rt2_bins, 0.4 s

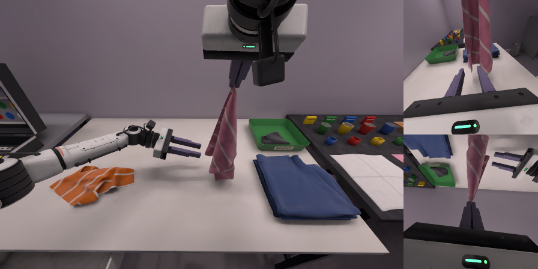R 494 -83 1263, 71 -11 -69, 15 99 0, 2. L 542 16 965, 0 -95 -31, -100 1 0, 40. Base. Head 0 40. Camera 155 0 1376, 77 0 -64, 0 -100 0

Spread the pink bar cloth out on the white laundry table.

0 128 128 128 128 128 128 245 129 122 126 128 128 128 176 128 128 128 128 128
